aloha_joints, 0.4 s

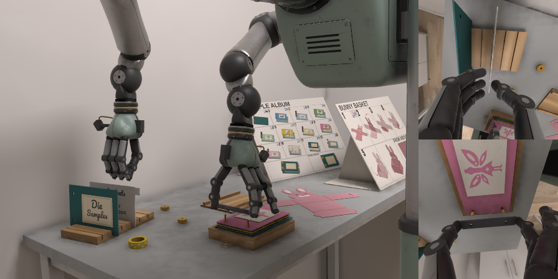R joints 85 11 -115 120 -56 -20 16, 314 41 85, -1 22 -98, -100 5 2, 98, tips 0 -58 146, 23 92 137, 0 57 148, -23 70 146. L joints 102 9 -128 76 -64 17 -103, 596 113 144, -1 11 -99, 16 -98 -11, 9, tips 0 15 145, 23 -13 146, 0 -13 146, -23 -12 146. Torso joints 817. Base. Camera -289 830 376, 64 -76 -14, -77 -64 -4
[1.774, 0.149, -2.227, 1.324, -1.112, 0.305, -1.806, 0.07, 0.000, 0.015, 0.145, 0.023, -0.013, 0.146, 0.000, -0.013, 0.146, -0.023, -0.012, 0.146, 1.488, 0.188, -2.007, 2.096, -0.984, -0.343, 0.280, 0.77, 0.000, -0.058, 0.146, 0.023, 0.092, 0.137, 0.000, 0.057, 0.148, -0.023, 0.070, 0.146, 0.817, 0.000, 0.000, 0.000]

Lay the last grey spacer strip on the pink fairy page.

[1.774, 0.147, -2.228, 1.324, -1.112, 0.305, -1.807, 0.08, 0.000, 0.014, 0.145, 0.023, -0.012, 0.146, 0.000, -0.012, 0.146, -0.023, -0.012, 0.146, 1.483, 0.192, -2.011, 2.093, -0.977, -0.348, 0.269, 0.66, 0.000, -0.051, 0.147, 0.023, 0.092, 0.137, 0.000, 0.048, 0.149, -0.023, 0.070, 0.146, 0.817, 0.000, 0.000, 0.000]
